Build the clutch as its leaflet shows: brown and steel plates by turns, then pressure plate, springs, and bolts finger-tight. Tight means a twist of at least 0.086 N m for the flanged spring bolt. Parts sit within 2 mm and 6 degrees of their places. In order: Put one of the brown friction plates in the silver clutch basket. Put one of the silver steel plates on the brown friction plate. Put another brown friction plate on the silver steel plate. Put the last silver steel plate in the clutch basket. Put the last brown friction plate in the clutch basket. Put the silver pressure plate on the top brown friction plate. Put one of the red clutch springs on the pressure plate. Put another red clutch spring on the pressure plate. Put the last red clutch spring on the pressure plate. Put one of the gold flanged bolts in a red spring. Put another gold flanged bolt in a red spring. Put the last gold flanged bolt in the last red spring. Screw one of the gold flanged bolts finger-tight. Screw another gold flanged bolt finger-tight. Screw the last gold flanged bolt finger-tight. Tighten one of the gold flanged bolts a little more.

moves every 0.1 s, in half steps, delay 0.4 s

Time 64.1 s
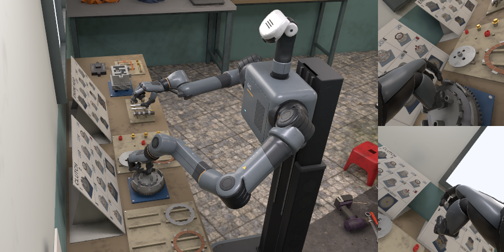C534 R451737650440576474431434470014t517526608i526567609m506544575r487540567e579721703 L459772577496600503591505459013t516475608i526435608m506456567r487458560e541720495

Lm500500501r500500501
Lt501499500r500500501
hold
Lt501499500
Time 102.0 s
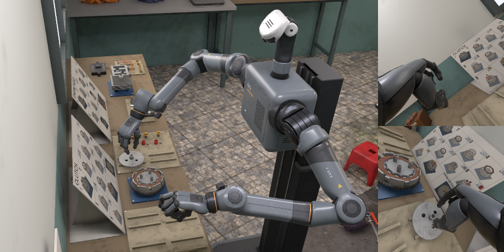C534 R446768612500600499434499425018t517523624i526570625m506544575r487540566e522703695 L490736485435576496575565504013t517474608i526433610m506456575r487460567e628723480

R502530500
R502526500
R500516500
R500508500
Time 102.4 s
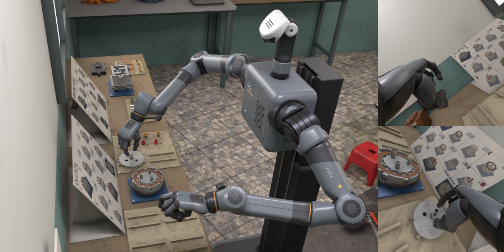C534 R445772612500600500431500427018t517523624i526570625m506544575r487540566e522705694 L490736485435576496576565504013t517474608i526433610m506456575r487460567e628723480

hold
hold
Rt500503500i500497500
Rt500505500i500495500
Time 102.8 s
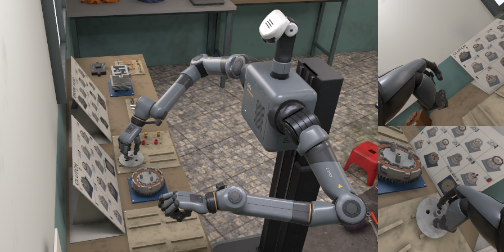C534 R446777612500600500431500428018t517523624i526570625m506544575r487540566e522708693 L490736485435576496576565504013t517474608i526433610m506456575r487460567e628723480

Rt500505500
Rt500504500i500495500
Rt500504500i500495500
Rt500504500i500495500
Rt500504500i500499500
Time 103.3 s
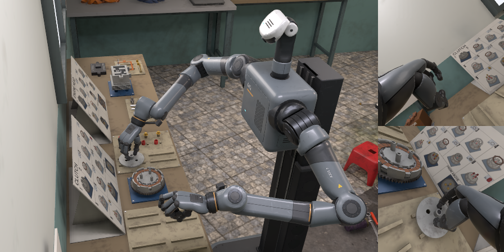C534 R446777612500600500431500428014t517525624i525567625m506544575r487540566e522708693 L490736485435576496576565504013t517474608i526433610m506456575r487460567e628723480

Rt500502500
Rt500505499i499493498
Rt501510497i499487496m500500497r500500497
Rt501515495i498483494
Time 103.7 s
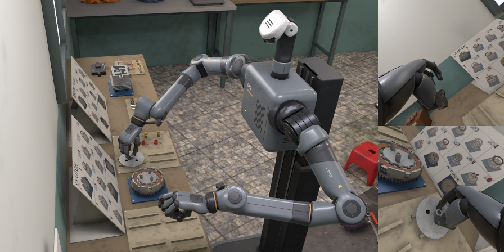C534 R446777612500600500431500428007t517530624i525562625m506544575r487540566e522708693 L490736485435576496576565504013t517474608i526433610m506456575r487460567e628723480

Ri499485494m500500497r500500497
Rt503516495i499485494m500500497r500500497
Rm500500497r500500497
Rm500500497r500500497
hold
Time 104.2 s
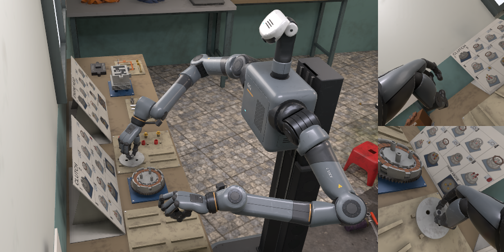C534 R446777612500600500431500428004t516532623i525560625m506544572r487540564e522708693 L490736485435576496576565504013t517474608i526433610m506456575r487460567e628723480

R500494498m500500497r500501497
R502484496500502500500
R505470490500504500500 L500500500
R512456479500506500500t505515495m500500497r500501499
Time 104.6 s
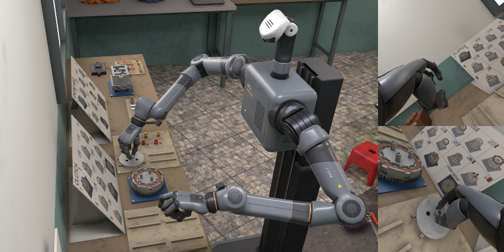C534 R446777612500600500431500428003t515533623i525559624m506544569r487540561e522708693 L490736485435576496576565504013t517474608i526433610m506456575r487460567e628723480

R520444462502510500500
R527436446502516500500
R537442429500518500500m500501499r500501499
R544454418500520500500 L500500500
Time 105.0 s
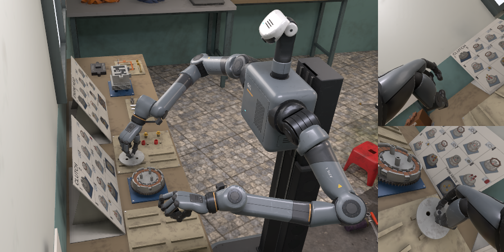C534 R446774611500600500430500429003t515533623i525559624m506544566r487541558e522707694 L490736485435576496576565504013t517474608i526433610m506456575r487460567e628723480

R547468410500522500500
R547480408500522500500
R544494416500518500500e470538437
R537502429500512500500
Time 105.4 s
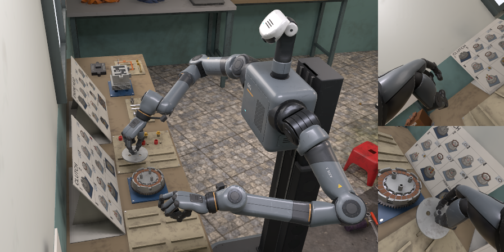C534 R452762600500600500422500437003t515533623i525559624m506545563r487542557e520709691 L490736485435576496576565504013t517474608i526433610m506456575r487460567e628723480

R527508448500508500500
R517512467t506515495
R512512483
R507508491
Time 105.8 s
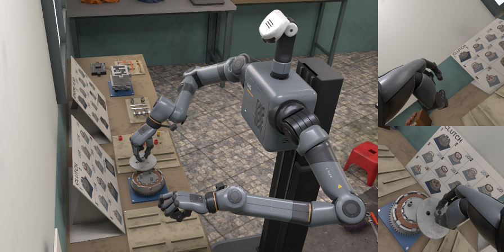C534 R462757580500600500413500450004t515533623i525559624m506545563r486543556e513718678 L490737485435576496576565504013t517474608i526433610m506456575r487460567e628723480

R503504494
hold
hold
hold
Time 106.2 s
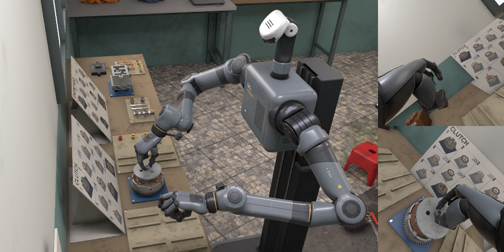C534 R466759572499600500411500454004t517532623i525559625m506545563r486543556e511722671 L490737485435576496576565504013t517474608i526433610m506456575r487460567e628723480

R500502500498504500500
R500504500498510500500
R500504500498512502500
R500504500498510502500
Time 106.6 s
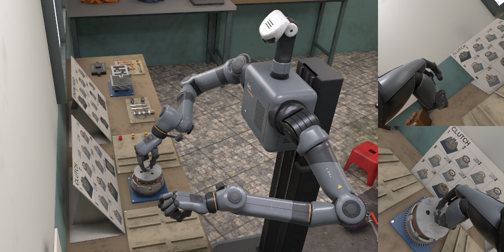C534 R467760571499600500411500454004t517532623i525559625m506545563r486543556e511723670 L490737485435576496576565504013t517474608i526433610m506456575r487460567e628723480

R500502498
R500500498500502500500
hold
hold
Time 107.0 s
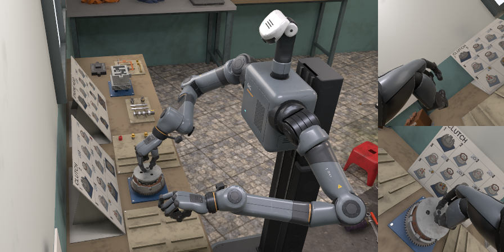C534 R466761571499600499408498460004t517532623i525559625m506545563r486543556e512724670 L490737485435576496576565504013t517474608i526433610m506456575r487460567e628723480

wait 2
R500500502500502500500
R500502502
R500506500
R502508500
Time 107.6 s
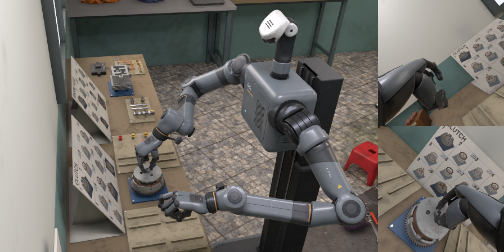C534 R466761570499600499408498461004t517532623i525559625m506545563r486543556e512725669 L490737485435576496576565504013t517474608i526433610m506456575r487460567e628723480

R502510500
R500510500
R500510500
R500510500
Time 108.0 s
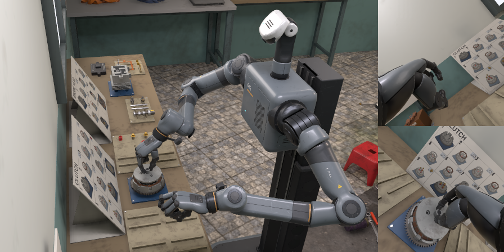C534 R466762571499600499407498462004t517532623i525559625m506545563r486543556e512725669 L490737485435576496576565504013t517474608i526433610m506456575r487460567e628723480

R500512500
R502512500
R502510500
R500508500
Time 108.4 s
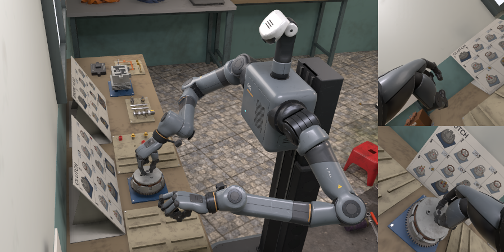C534 R466764571499600499407498462004t517532623i525559625m506545563r486543556e513726669 L490737485435576496576565504013t517474608i526433610m506456575r487460567e628723480

R498506502
R498506502
R498500502
hold
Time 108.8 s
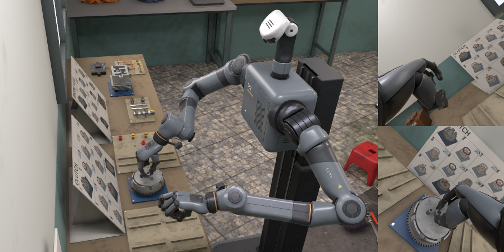C534 R467767570499600498408498462004t517532623i525559624m506545563r486543556e514727669 L490736485435576496575565504013t517474608i526433610m506456575r487460567e628723480

hold
hold
hold
hold
Rt503511497i499490497
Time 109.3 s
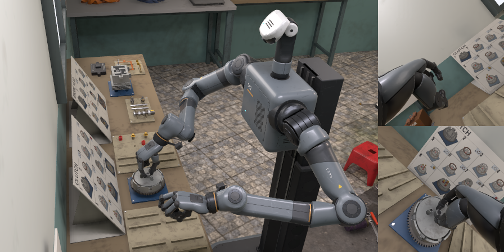C534 R467767570499600498408498462004t517532623i525559624m506545563r486543556e514727669 L490737485435576496575565504013t517474608i526433610m506456575r487460567e628723480

R498500504502502500500t501503499i500497499
Rt500499500i500501500
Rt500498500i500501500
Ri500502500
Rt500498500i500503500
hold
Ri500503500
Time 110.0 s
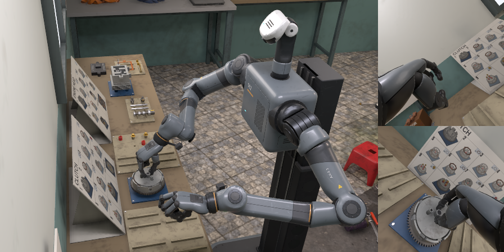C534 R467767570498600499407498462006t516530623i525560625m506545563r486543556e514727669 L490737485435576496575565504013t517474608i526433610m506456575r487460567e628723480

Ri500504500
Rt501500500
hold
R494496503i500504501
R494488503
R493474505i500504501
R493464511
R488458525i500503501m500500501
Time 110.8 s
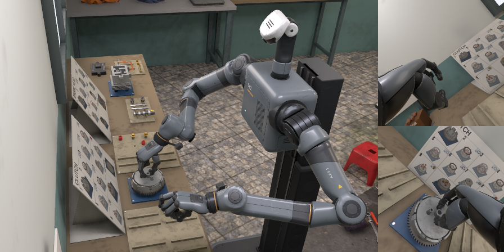C534 R467767570499600499407498462009t517528623i525562624m506545563r486543556e514727669 L490736485435576496575565504013t517474608i526433610m506456575r487460567e628723480

R482460542t500496500i501504500m500499505r500498504
R472472566500502500500t500495500m500498507r500499505
R460488585500504500500i500503500m500498507r500500506
R452500600t500497500m500500506r500499506e530460569
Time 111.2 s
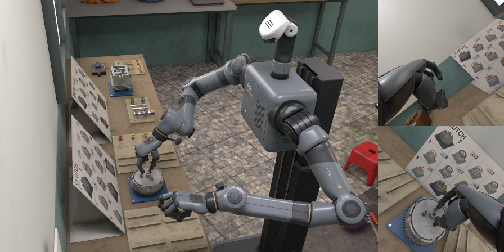C534 R466761572498600499407498463011t517528623i525565625m506545563r486543556e513725669 L490737485435576496576565504013t517474608i526433610m506456575r487460567e628723480

R450510608500502498500m500501505e534456569
R448516610500504498500r500499503e536460562
R447518612500504500500e537462554
R447520612502504500500r500500501e534460545
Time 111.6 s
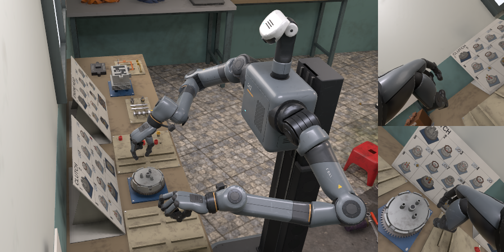C534 R458756588498600499407498464016t517524623i526569625m506543571r487542562e516720679 L490736485435576496575565504013t517474608i526433610m506456575r487460567e628723480

R447520612502504500500
R447520612500504500500
R447522612500504500500
R450522604500504500500
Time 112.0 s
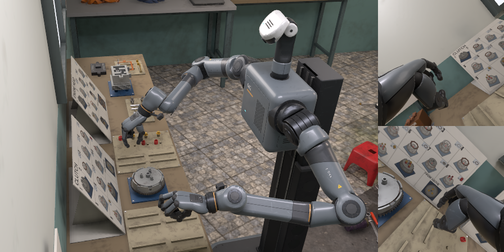C534 R447760613499600499406499466018t517523623i526569625m506544575r487540566e524711693 L490737485435576496575565504013t517474608i526433610m506456575r487460567e628723480

R457524590500504500500
R467524569
R477524548
R487518527
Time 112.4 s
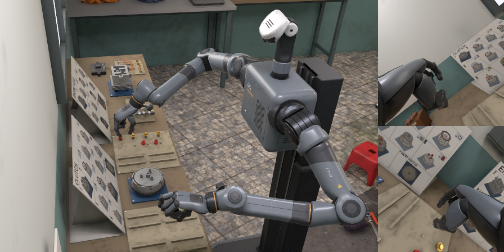C534 R437764634500600500405500469018t517523623i526569625m506544575r487540566e529703700 L490736485435576496575565504013t517474608i526433610m506456575r487460567e628723480

R495512512
hold
hold
R500500500
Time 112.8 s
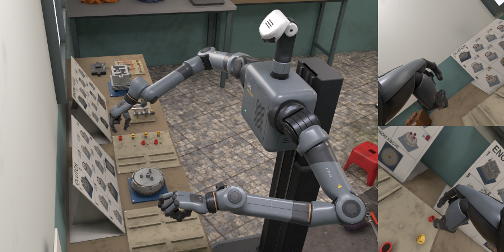C534 R429770651500600500405500470018t517523623i526569625m506544575r487540566e530702701 L490736485435576496576565504013t517474608i526433610m506456575r487460567e628723480

hold
R500502500
R500508500
R500516500
R500526500
R500534500
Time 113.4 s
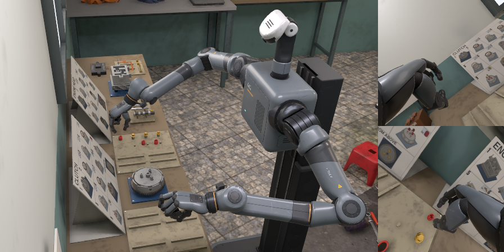C534 R428771652500600500405500470018t517523623i526569625m506544575r487540566e530703701 L490736485435576496575565504013t517474608i526433610m506456575r487460567e628723480

R502534500
R502528502
R500518500
R500508500
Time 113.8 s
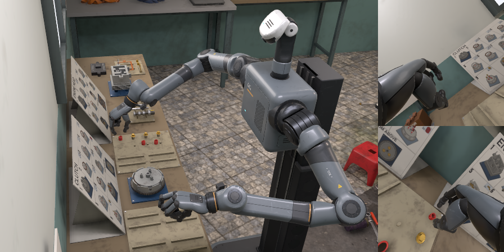C534 R428774652500600500405500470018t517523623i526569625m506544575r487540566e530705700 L490736485435576496575565504013t517474608i526433610m506456575r487460567e628723480

hold
R500500500
Rt500503500i500497500
Rt500504500i500495500
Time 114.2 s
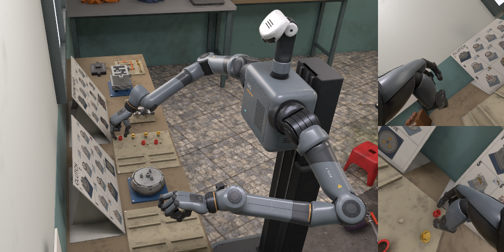C534 R429781652500600500405500470018t517523623i526569625m506544575r487540567e530708699 L490736485435576496576565504013t517474608i526433610m506456575r487460567e628723480

Rt500504500i500495500
Rt500504500i500495500
Rt500503500i500495500
Rt500503500i500495500
Rt500503500i500494500
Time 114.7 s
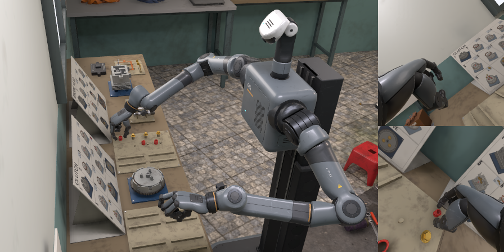C534 R429781652500600500405500470014t517525623i525567625m506544575r487540566e530708698 L490737485435576496576565504013t517474608i526433610m506456575r487460567e628723480

Rt500504500i500494500
Rt500502500i500497499
Rt501506498i500494497m500500497r500500498
Rt501508498i499493497r500500497
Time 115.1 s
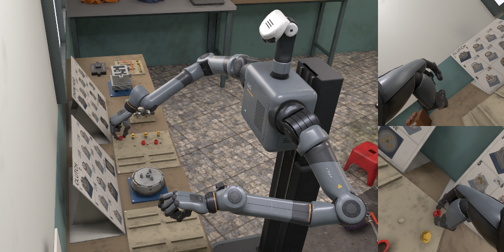C534 R429781652500600500405500470008t517529623i525561625m506544575r487540566e530708698 L490736485435576496576565504013t517474608i526433610m506456575r487460567e628723480

Rt501509498i499491497m500500497
Rm500500497r500500497
Rm500500497r500500497
Rm500500497r500500497
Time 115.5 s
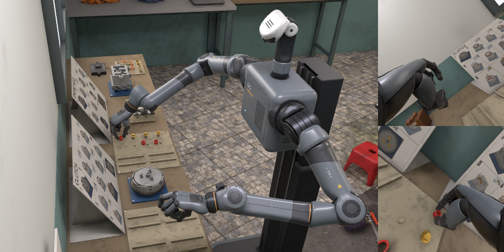C534 R429781652500600500405500470006t517529624i525559625m506544574r487540566e530708698 L490737485435576496575565504013t517474608i526433610m506456575r487460567e628723480

hold
Rt503508498m500500497r500500497
R500500498
hold
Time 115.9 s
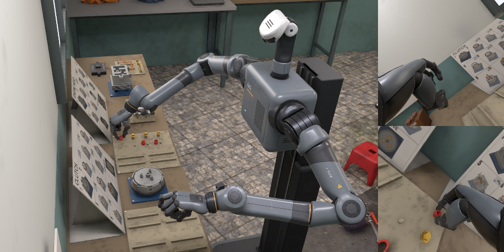C534 R429781652500600500405500470005t516530623i525558625m506544570r487540562e530708698 L490736485435576496576565504013t517474608i526433610m506456575r487460567e628723480

Rm500500497r500501498
hold
hold
R500492500m500501499r500502499
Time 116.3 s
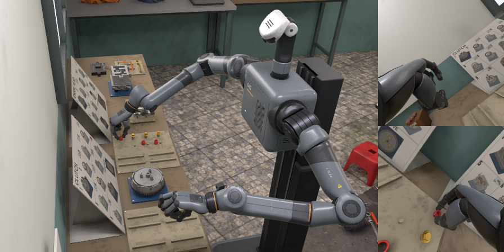C534 R429781652500600500405500470005t516530623i525558625m506544566r487540558e530709698 L490736485435576496576565504013t517474608i526433610m506456575r487460567e628723480

R500486498
R503476494e497482506
R507466487
R517462465
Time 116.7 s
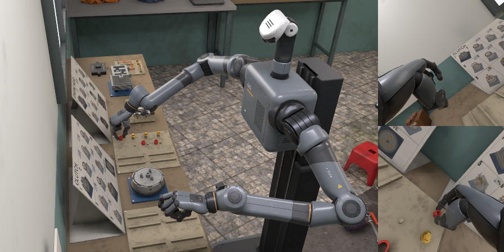C534 R429781652500600500405500470005t516530623i525558625m506544564r487541557e530709698 L490737485435576496576565504013t517474608i526433610m506456575r487460567e628723480

R527462446500498500500
R537466427
R544468414500496500500
R547468408
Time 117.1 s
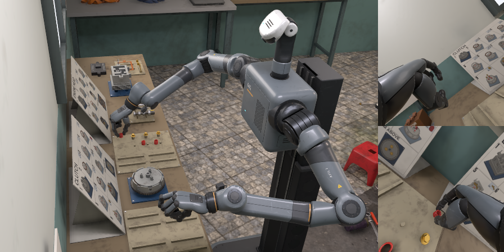C534 R430774649500600500405500470005t516530623i525558625m506545563r486543556e530705700 L490737485435576496576565504013t517474608i526433610m506456575r487460567e628723480

R547468408500496498500
R547472406500496498500
R547474404500496500500e474522473
R547478402e469524465
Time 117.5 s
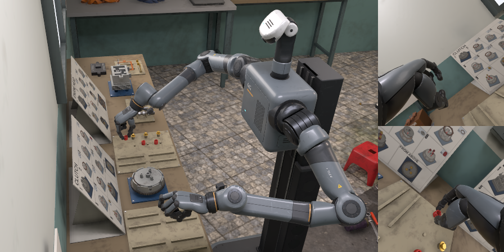C534 R437768635499600500405499469005t516530623i525558625m506545563r486543556e530706700 L490736485435576496576565504013t517474608i526433610m506456575r487460567e628723480

R548480400500496500500
R550486398500496498500
R552490398500496498500
R552490398
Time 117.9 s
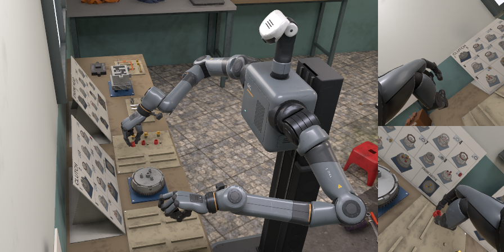C534 R448761611499600500406499466005t516530623i525558625m506545563r486543556e526710695 L490737485435576496576565504013t517474608i526433610m506456575r487460567e628723480

R550492400500498500500
R545498410500498500500
R537504423e475518441
R527510444500498500500
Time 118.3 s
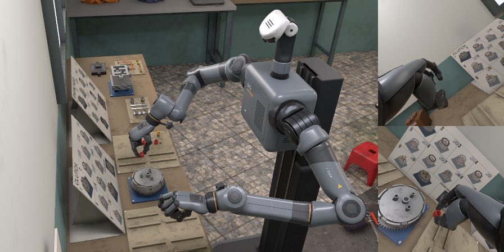C534 R459758589500600500407500464005t516530623i525558625m506545563r486543556e518718684 L490737485435576496576565504013t517474608i526433610m506456575r487460567e628723480

R520512464
R512510479
R505506488498500500500
hold
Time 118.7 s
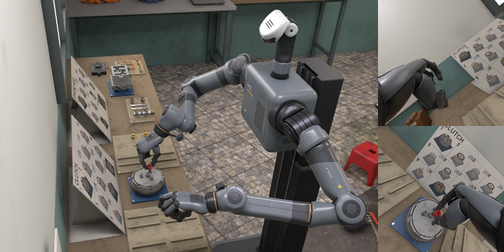C534 R469758570500600501407500463005t516530623i525558625m506545563r486543556e512724669 L490737485435576496576565504013t517474608i526433610m506456575r487460567e628723480

hold
R500500500
hold
hold
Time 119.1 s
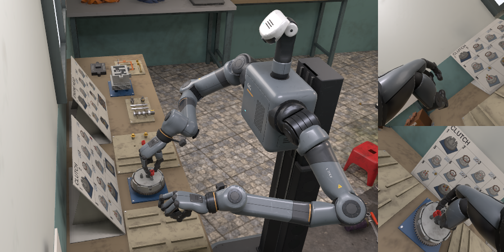C534 R471760566500600500407500462005t516530623i525558625m506545563r486543556e511726664 L490736485435576496576565504013t517474608i526433610m506456575r487460567e628723480

R500504500
R498508500
R498508500
R498508502
hold
R498502502
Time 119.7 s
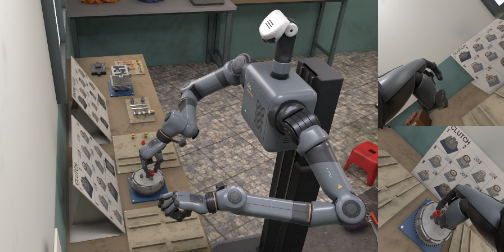C534 R471761566500600500407500462005t516530623i525558625m506545563r486543556e511727664 L490737485435576496576565504013t517474608i526433610m506456575r487460567e628723480

R498502500
R500504500
R502506500
R500508500
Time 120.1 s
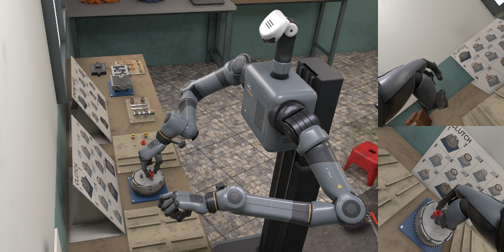C534 R470762566500600500407500462005t516530623i525558625m506545563r486543556e511727664 L490737485435576496576565504013t517474608i526433610m506456575r487460567e628723480

R500508500
R500510500t503509498
R500512500
R500510500
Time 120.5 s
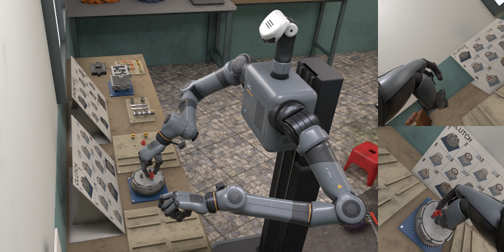C534 R470763566500600500407500462005t516530623i525558625m506545563r486543556e512727664 L490737485435576496576565504013t517474608i526433610m506456575r487460567e628723480

R500510500
R500510500
hold
R500500500
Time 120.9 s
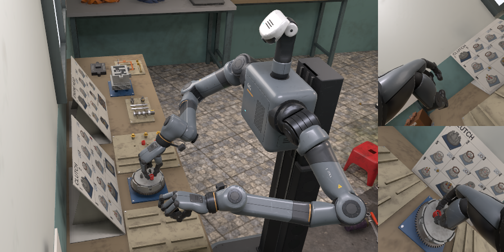C534 R470765566500600500407500462006t517530623i525558625m506545563r486543556e512728664 L490737485435576496576565504013t517474608i526433610m506456575r487460567e628723480

hold
hold
hold
hold
hold
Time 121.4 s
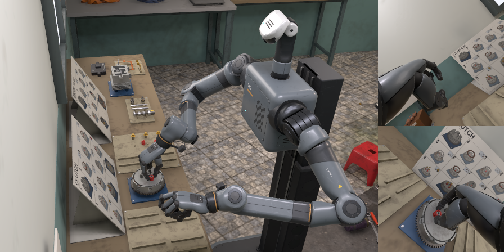C534 R470766566500600500407500462006t517530623i525558625m506545563r486543556e513728664 L490736485435576496575565504013t517474608i526433610m506456575r487460567e628723480

Rt502507498i499494498
Rt501502500i500498500
Rt500499500i500501500
Rt500499500i500501500
Rt500498500i500502500
Rt500498500i500502500
Rt500496500i500506500m500499502r500499502
Rt500497500m500499505r500499505
Rt500499500m500500506r500499505
Rt500501500m500500506r500499505
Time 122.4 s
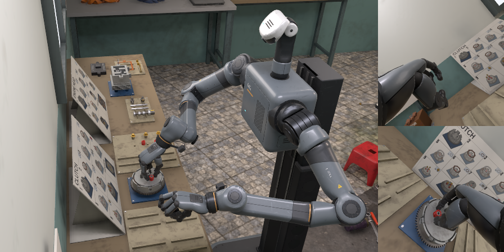C534 R470767566500600500407500462009t517528624i525561625m506545563r486543556e513728664 L490737485435576496576565504013t517474608i526433610m506456575r487460567e628723480

Rm500500506r500499505
R502498500m500499505r500499504
R502496500r500499503
R500490500m500500502
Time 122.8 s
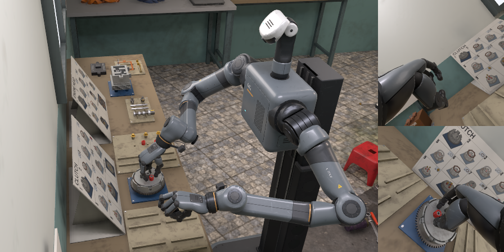C534 R470767566500600500407500462014t517525624i525566625m506544568r487542560e513728664 L490736485435576496576565504013t517474608i526433610m506456575r487460567e628723480

R500480502r500500501
R497468510
R496460520t500499500i500502500
R494464542500498500500t500497500i500504500
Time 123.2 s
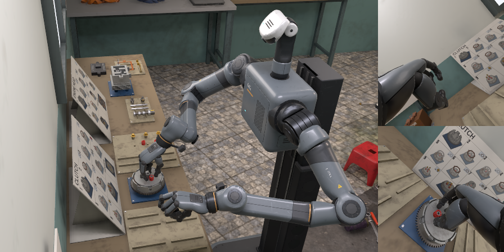C534 R470766566500600500407500462013t517526624i525566625m506544574r487540566e513728664 L490737485435576496576565504013t517474608i526433610m506456575r487460567e628723480

R488472565
R484486587500496500500
R482500605e541460592
R479510613500496500500
